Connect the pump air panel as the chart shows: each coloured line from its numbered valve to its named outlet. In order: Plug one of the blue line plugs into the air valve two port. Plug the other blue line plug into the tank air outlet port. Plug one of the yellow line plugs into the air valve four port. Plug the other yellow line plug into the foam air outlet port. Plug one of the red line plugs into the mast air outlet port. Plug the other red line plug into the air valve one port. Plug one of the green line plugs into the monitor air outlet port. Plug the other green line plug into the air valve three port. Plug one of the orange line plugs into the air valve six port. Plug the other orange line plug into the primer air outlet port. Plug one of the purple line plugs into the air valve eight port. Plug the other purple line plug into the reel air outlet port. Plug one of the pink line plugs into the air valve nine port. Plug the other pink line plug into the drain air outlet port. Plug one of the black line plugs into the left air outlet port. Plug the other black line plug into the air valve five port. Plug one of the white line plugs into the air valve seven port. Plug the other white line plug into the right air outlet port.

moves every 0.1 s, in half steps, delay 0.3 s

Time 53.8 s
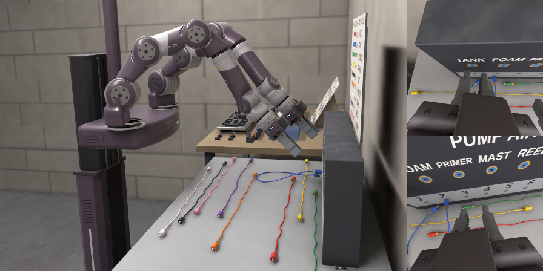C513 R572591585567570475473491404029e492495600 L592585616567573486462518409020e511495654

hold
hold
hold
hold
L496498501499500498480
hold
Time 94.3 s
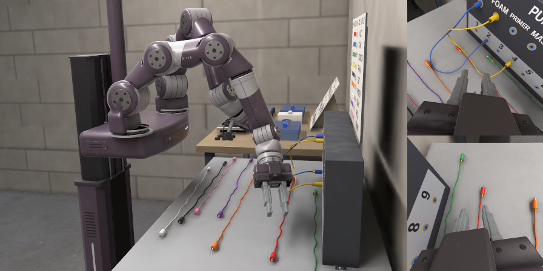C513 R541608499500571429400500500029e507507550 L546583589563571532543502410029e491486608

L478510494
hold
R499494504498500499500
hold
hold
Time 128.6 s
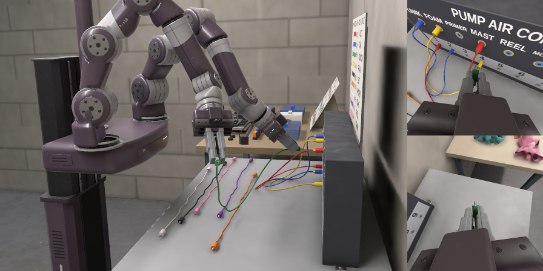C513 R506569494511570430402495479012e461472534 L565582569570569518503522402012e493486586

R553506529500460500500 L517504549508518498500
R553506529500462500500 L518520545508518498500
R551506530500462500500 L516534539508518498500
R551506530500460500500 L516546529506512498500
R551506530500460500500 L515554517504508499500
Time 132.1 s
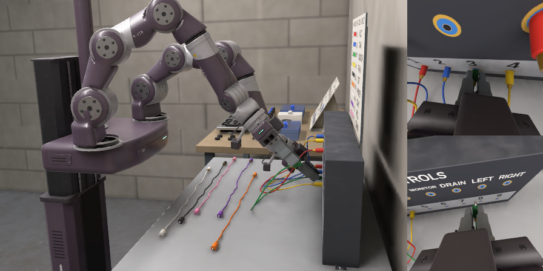C513 R556578517566570475473491404012e474483532 L587612585573568505475534409012e515512596

L494496502
L492496500
L492496500
hold
hold
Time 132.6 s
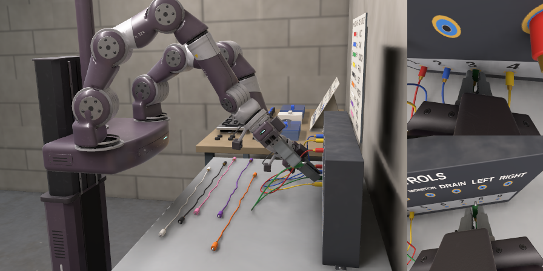C513 R556579516566571475473491404012e474484532 L587613585574567504475534409012e515512596

L496496501
hold
hold
hold
L498498501
hold
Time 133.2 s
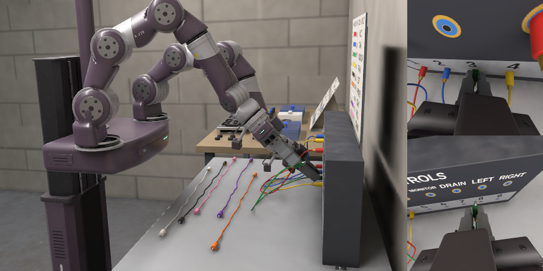C513 R556578517566570475473491404012e474483532 L587613585574567504475534409012e515512596

hold
hold
L498498501500500500517
hold
hold
hold
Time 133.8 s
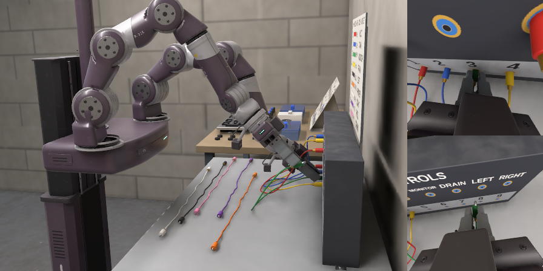C513 R556578516566571475473491404012e474483532 L587613585574567504475534409012e514512596

hold
R497502521 L488470503
R498506556499500498500 L473428507
R504508580 L463400510
R512510586 L463394510
R530516577 L461400510
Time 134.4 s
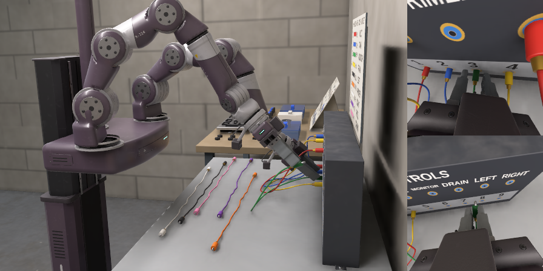C513 R556579520566570475473491404012e474483533 L586608585574567504475534409029e514510596

R547524562 L455404512
R539520539 L463432510
R517508518501498498500 L483470505
hold
hold
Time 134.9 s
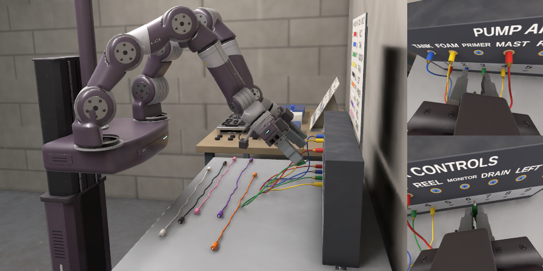C513 R564584539566570474473491404012e481489544 L575582588575567504475534409029e499486601

L496498499
hold
hold
R498496499 L494496500
hold
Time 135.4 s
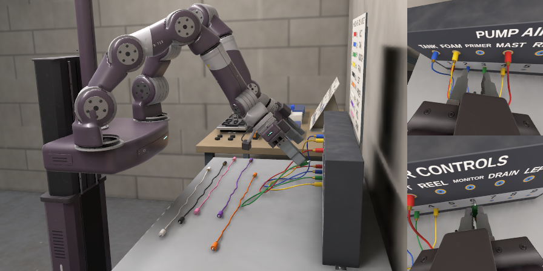C513 R565585541567570475474492404012e483491546 L574580588574567504475534409029e496483602

R496496499
L498498501
hold
R495502497500502500500
R473516482502514499500
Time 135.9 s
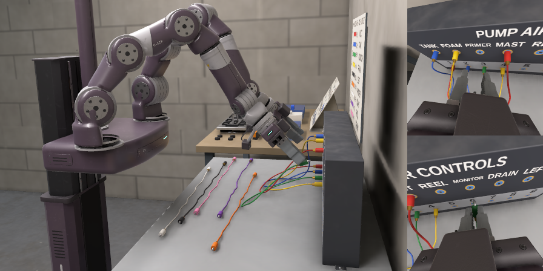C513 R565584541567570475474492404012e483491546 L574580588574567504475534409029e496483602

R447536464504528499500
R446544452504536499500
R459548445502538499500
R466550441502538499500
R470548440501536498500
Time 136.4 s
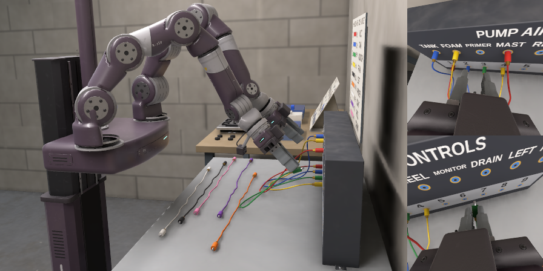C513 R558590535564570468461494408012e483492546 L574580588574567504475534409029e496483602

R470546442501536498500
R469548444503536497500
R469550444503536497500
R469554446501536498500
R469570454501532498500
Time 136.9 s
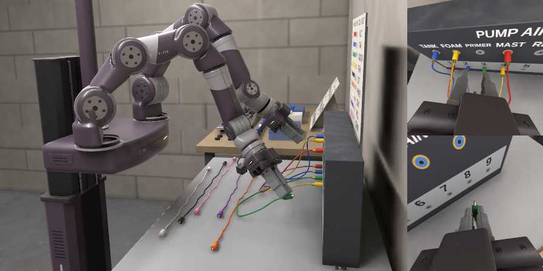C513 R550603520550571450432497427012e488500544 L574580588574567504475534409029e496483602

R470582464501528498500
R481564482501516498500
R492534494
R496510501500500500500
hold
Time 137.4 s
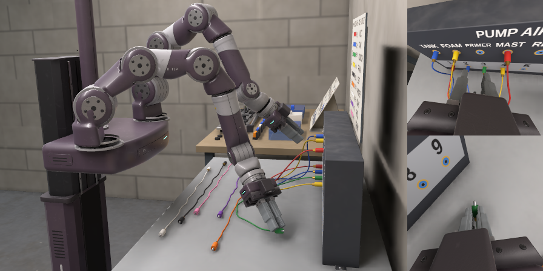C513 R542622507535571439413500451012e495516541 L574580588574567504475534409029e496483602

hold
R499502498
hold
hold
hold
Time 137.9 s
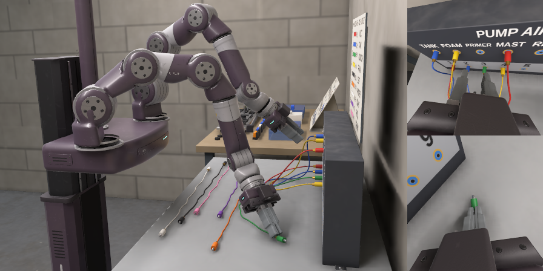C513 R542624508535571438413500451002e496520541 L574580588574567504475534409029e496483602

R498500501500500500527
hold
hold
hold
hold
